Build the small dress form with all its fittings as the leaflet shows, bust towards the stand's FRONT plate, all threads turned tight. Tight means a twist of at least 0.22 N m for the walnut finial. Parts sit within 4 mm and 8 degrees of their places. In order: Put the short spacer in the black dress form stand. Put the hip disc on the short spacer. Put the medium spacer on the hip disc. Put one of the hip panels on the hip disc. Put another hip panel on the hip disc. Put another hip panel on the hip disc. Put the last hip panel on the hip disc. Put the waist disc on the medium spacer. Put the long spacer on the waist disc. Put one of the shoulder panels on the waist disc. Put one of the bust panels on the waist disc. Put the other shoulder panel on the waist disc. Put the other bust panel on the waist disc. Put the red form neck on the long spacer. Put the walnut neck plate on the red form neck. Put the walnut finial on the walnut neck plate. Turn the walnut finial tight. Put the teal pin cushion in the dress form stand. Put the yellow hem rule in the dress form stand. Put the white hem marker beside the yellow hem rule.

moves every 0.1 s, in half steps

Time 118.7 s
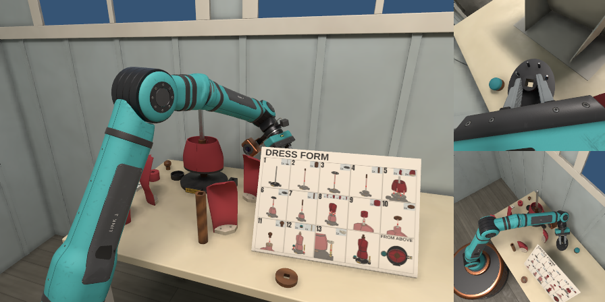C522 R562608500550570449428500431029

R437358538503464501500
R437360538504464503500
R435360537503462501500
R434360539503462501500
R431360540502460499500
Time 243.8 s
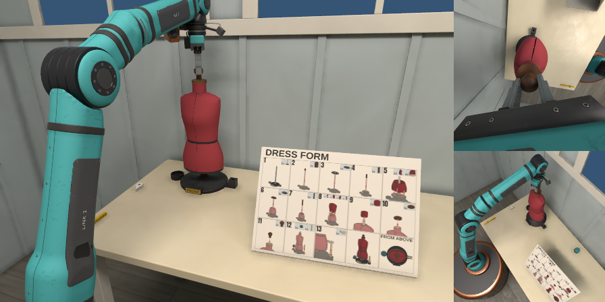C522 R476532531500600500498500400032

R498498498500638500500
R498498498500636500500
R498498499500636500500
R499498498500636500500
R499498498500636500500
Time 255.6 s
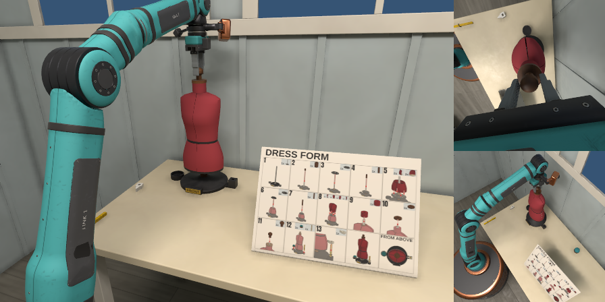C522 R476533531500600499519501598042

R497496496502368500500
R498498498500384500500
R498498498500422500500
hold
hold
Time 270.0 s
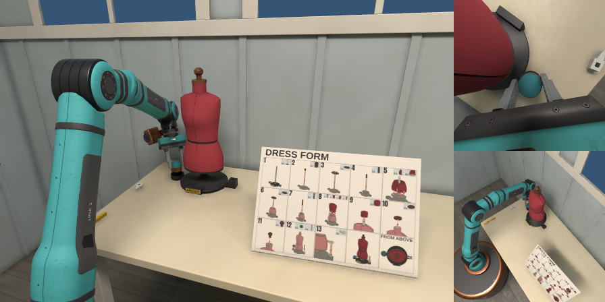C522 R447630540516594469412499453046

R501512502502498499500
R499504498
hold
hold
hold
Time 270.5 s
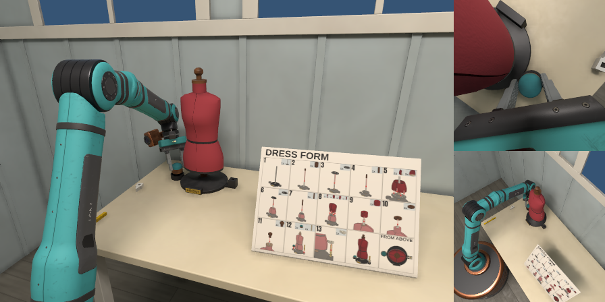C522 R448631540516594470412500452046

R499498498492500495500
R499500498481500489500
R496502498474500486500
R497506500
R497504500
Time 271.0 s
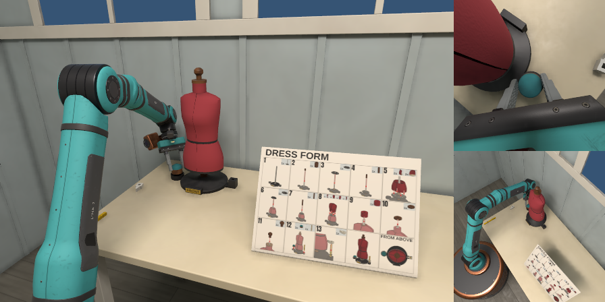C522 R448632540522589459412500452046

R497502503
R494502502504500502500
R496504501512500505500
R499506496519500510500
R501508494522500511500
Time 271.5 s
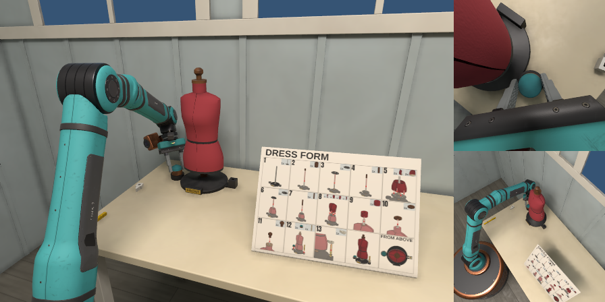C522 R447634541519592465412500452046

R502510496517500509500
R502512496
R501510497
R499504498503500501500
hold
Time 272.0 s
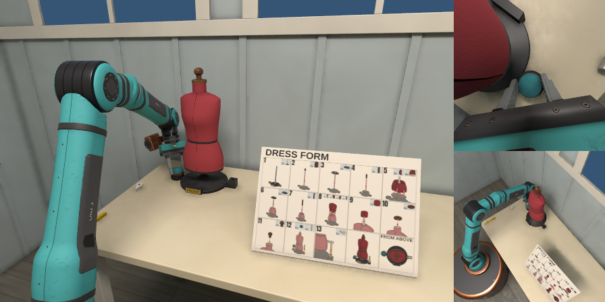C522 R448636540516594470412500452046

hold
hold
R498498497
R498498497500500500516
hold
hold
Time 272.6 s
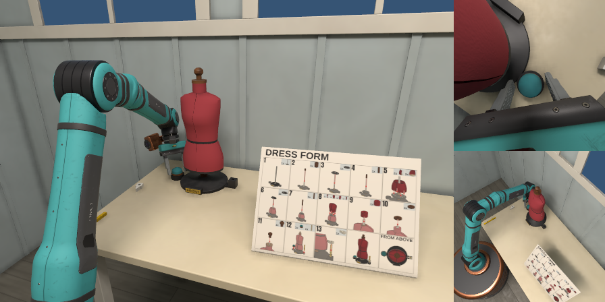C522 R448636540516594471412500452062

hold
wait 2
R496476505
R492456510
R482444502500504500500
R472448482502510499500
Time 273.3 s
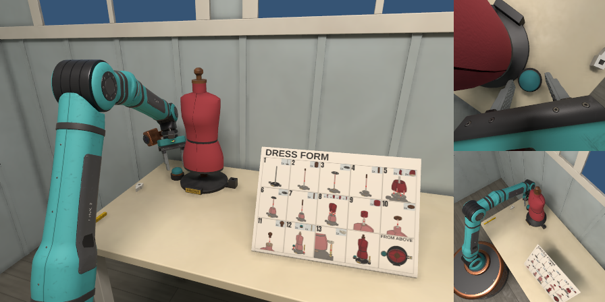C522 R446630541516594471412500453062

R453454449501518497500
R437456419502526496500
R418460393503534498500
R410470377504540499500
R406486370503542500500
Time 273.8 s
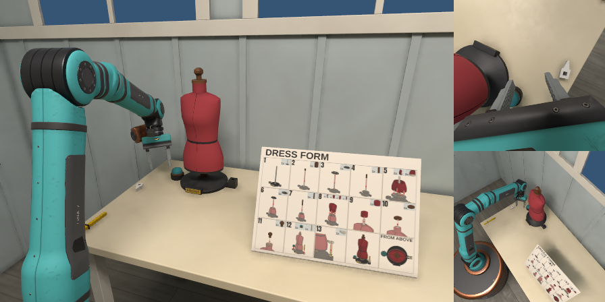C522 R432623523511595470404503473062

R406500367501542502472
R404512368497542503500
R405516368497542503500
R404520369497544503500
R405520369498544503500
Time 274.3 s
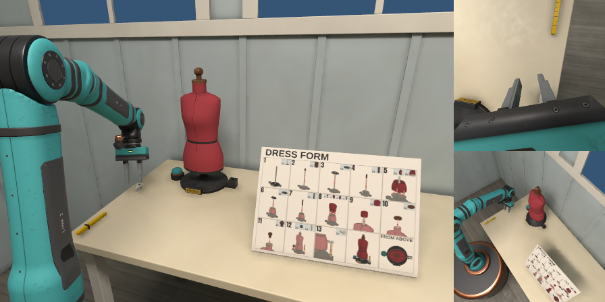C522 R412626495501595468400502503034

R407520373498542503500
R414520381498538504500
R425518397498534504500
R438514413499528504500
R453510435499520502500
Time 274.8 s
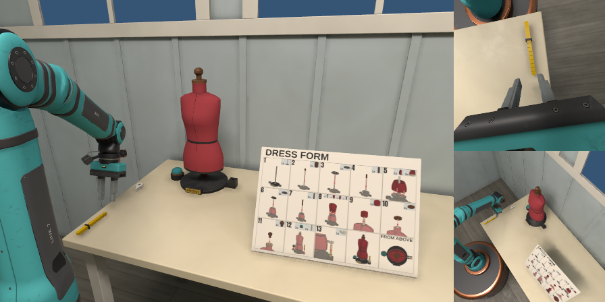C522 R396630473491594468404500528034

R468506455498514501500
R481504473
R489502485498506502500
R495500493
hold
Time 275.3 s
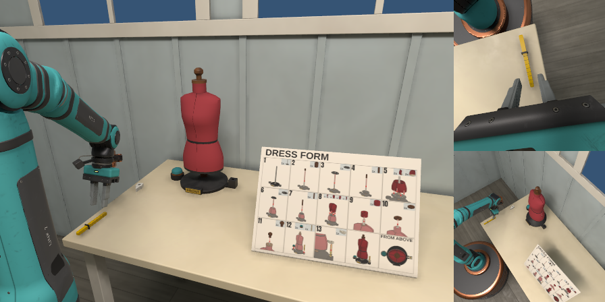C522 R392631468489594467406500533034

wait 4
R502500498
hold
hold
hold
R497514491
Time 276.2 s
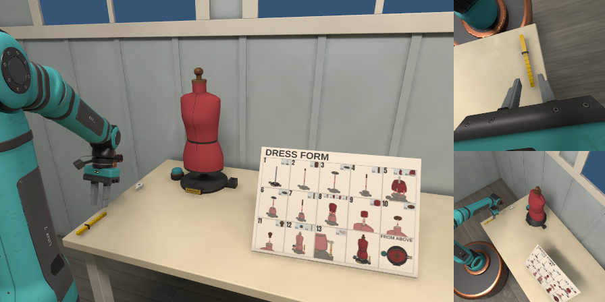C522 R393631468488594467406500534034

R496530485502498500500
R495546481
R495548481
R497540483
R496530487
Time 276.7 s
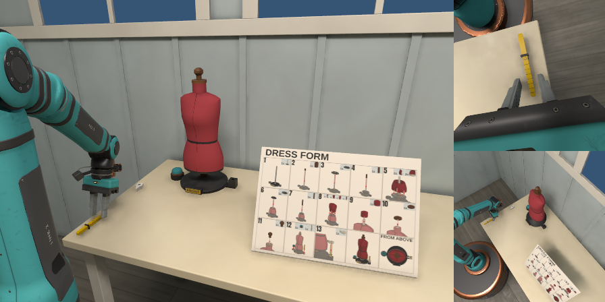C522 R392640465489594468405500533034

R497516491
hold
R500500498
R500498498500500500466
hold
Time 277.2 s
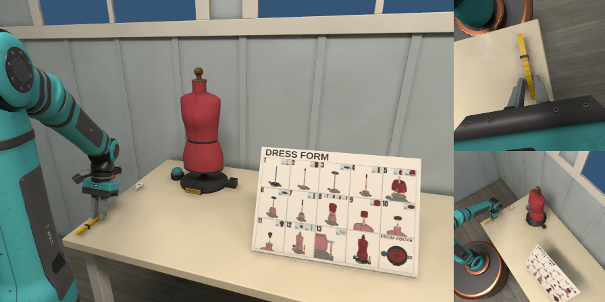C522 R391641465489594468405500533010

hold
hold
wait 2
R502484500
R510470502504500501500
R531460509516496503500
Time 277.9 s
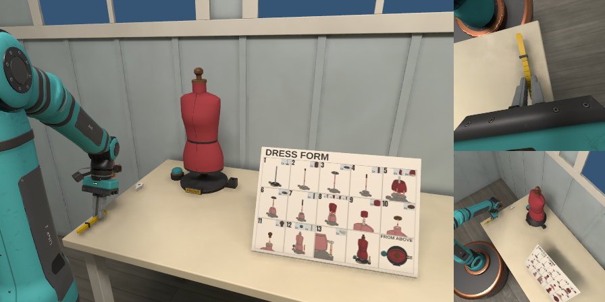C522 R392639465489594468405499533009

R560460518530494505500
R592456531545490507500
R615454538556490507500
R629448544563490509500
R635448544568492508500
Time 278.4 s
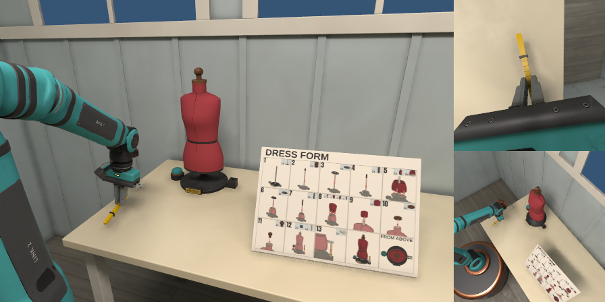C522 R412630472483599501404483523009

R636448546568496507500
R558452367509500432500
R638456549569506498500
R641460548569510495500
R642466549565514488500
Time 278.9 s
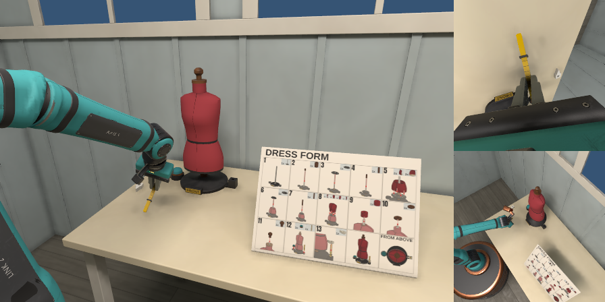C522 R441621482481586547405472513009

R642470546561516483500
R640474546556518480500
R635474546551518481500
R632474550546518481500
R630472555541518480500
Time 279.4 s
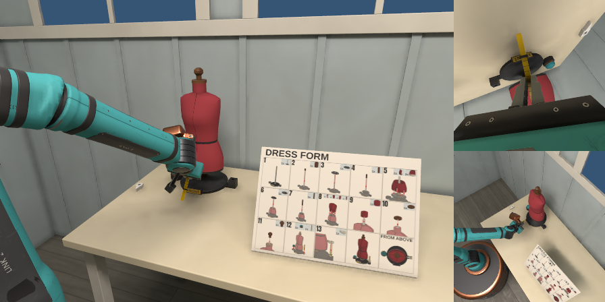C522 R469615492497563577403478515009

R626472564539520478500
R625472570534522478500
R616474577531522477500
R609476579528522475500
R594480579523522475500
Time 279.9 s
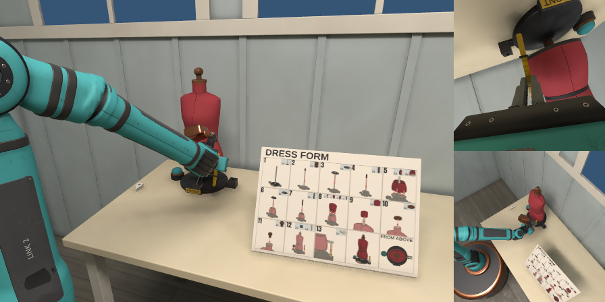C522 R493610508518543588404489525009

R584482574518520475500
R567484566515518480500
R554488556513514482500
R536498537509510486500
R519508521
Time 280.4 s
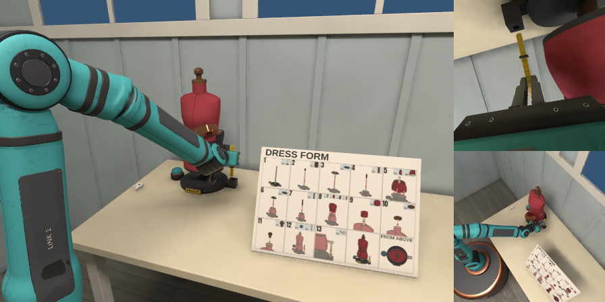C522 R506608520532532589406499534009

R506512506502502496500
R500508500
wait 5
R497498499
hold
hold
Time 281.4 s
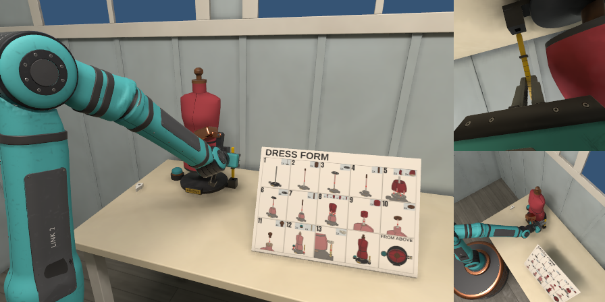C522 R506610521533531589406500535009

hold
R498496497
R498500497
R497506495
R498510497
R498512497
R499510498
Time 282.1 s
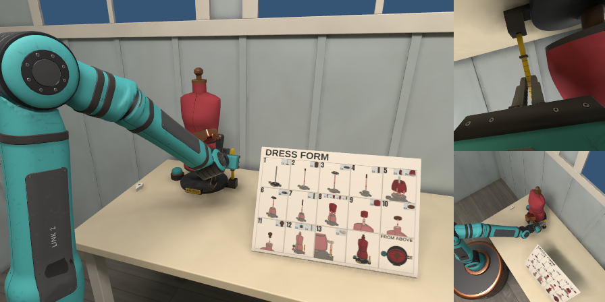C522 R506612520533531589406500535009

R499510498
R499506498
hold
hold
hold
R497508499
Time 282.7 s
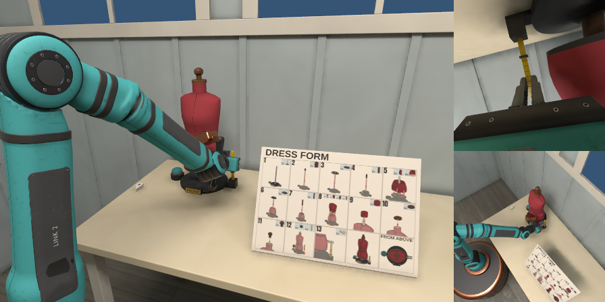C522 R506614520533531589406500535009

R499518498
R499524498
R499520498
R499512498
hold
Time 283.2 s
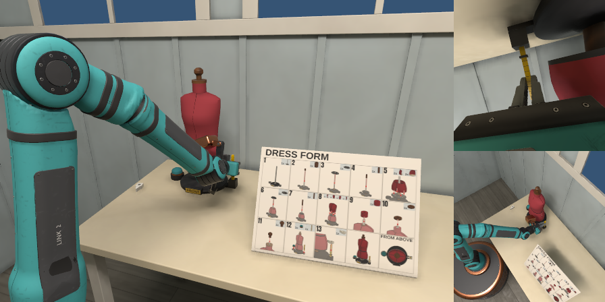C522 R506618520533531589406500535009

hold
hold
R497496499500500500515
hold
hold
hold
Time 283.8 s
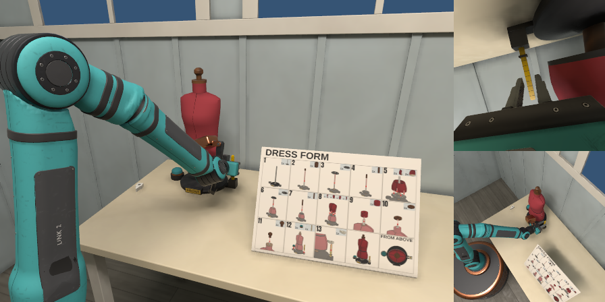C522 R506618520533531589406500535024

hold
hold
hold
hold
hold
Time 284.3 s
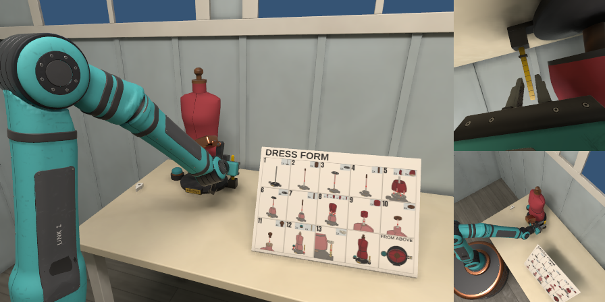C522 R506618520533531589406500535024

hold
hold
R491490477
R483484457
R476478442
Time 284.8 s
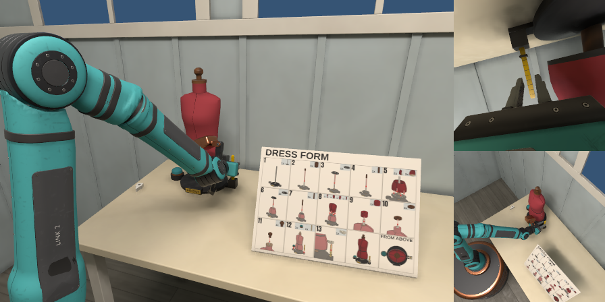C522 R505617518533531589406500535024

R473482444498498501500
R464494456494492506500
R454506467490486511500
R439516471484480516500
R426524470478474519500
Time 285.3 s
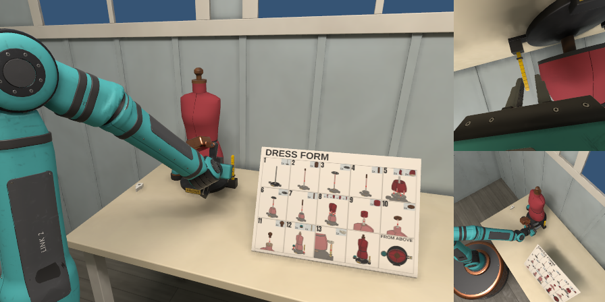C522 R497617509526536590404497529024

R417526471474472520500
R414528472473470522500
R410528474470470521500
R405528478467470520500
R401528483461470518500
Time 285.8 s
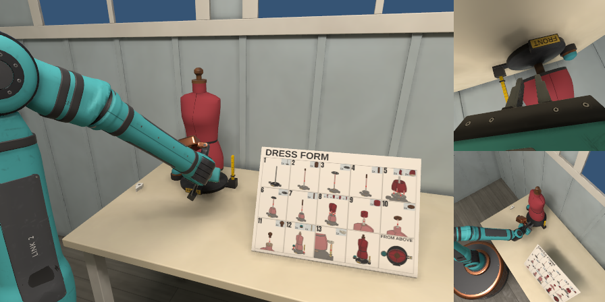C522 R480623503501555583402486510024

R401526489456472515500
R400524496451474511500
R400522504449476509500
R401520511446478507500
R401518515442480503522
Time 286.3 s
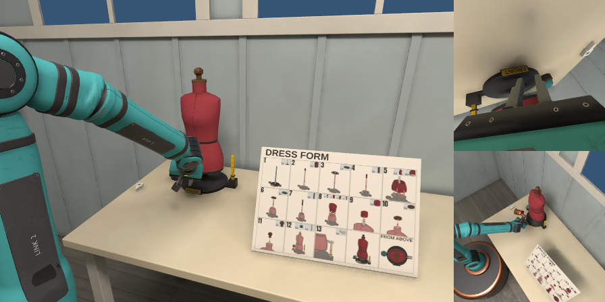C522 R459629503483579559402480499024

R398514520438484501500
R398510522436488499500
R401504526436492495500
R404502530434496492500
R411498534435498489500
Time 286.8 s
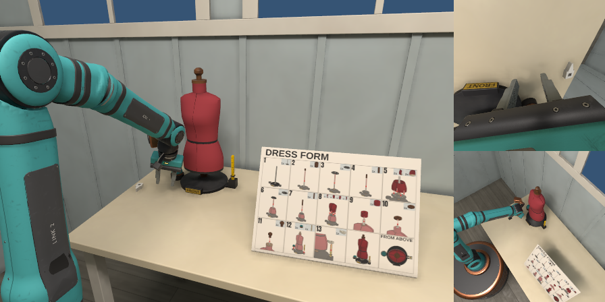C522 R439631508481597517402481500046

R415496538434502488500
R419494543434502490500
R418492540436504489500
R423494540439504490500
R429492537444504492500
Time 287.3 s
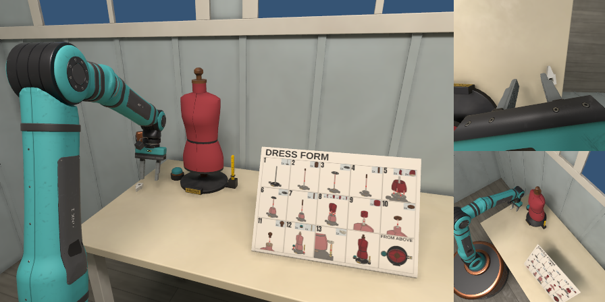C522 R422631516490595472401492509046

R439492533450504494500
R448492526458504495500
R462494520468502497500
R473496513478502497500
R484496507
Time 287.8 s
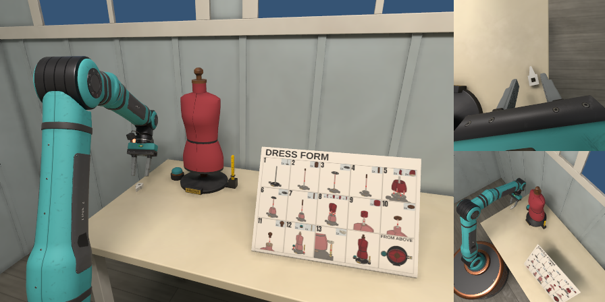C522 R412630522493584446401500512046

R491498502494502499500
hold
R498498500498500500500
hold
hold
